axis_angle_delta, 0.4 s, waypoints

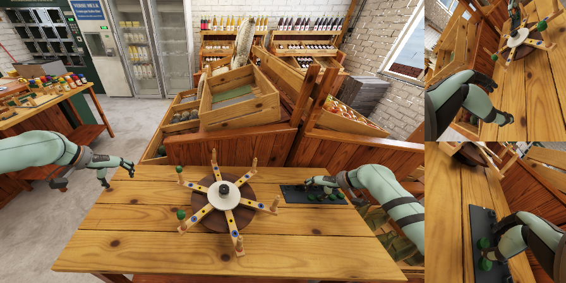R 508 -403 865, 0 0 -100, 71 70 0, 34, tips 13 16 105, 17 63 105, 3 63 105. L 452 303 1012, 0 0 -100, -63 77 0, 58, tips 13 -3 105, 18 -75 105, 3 -75 105. Base. Head 1 32. Camera 133 1 1413, 79 1 -61, 1 -100 0

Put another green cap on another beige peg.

right position: 0.1 0.1 -2.3; thumb: 0.0 0.0 0.0; index: 0.0 0.0 0.0; middle: 0.0 0.1 0.0
left position: 0.0 0.0 0.0; gripper: 5.9; thumb: 0.0 0.0 0.0; index: 0.0 0.0 0.0; middle: 0.0 0.0 0.1
base: 0.0 0.0 0.0
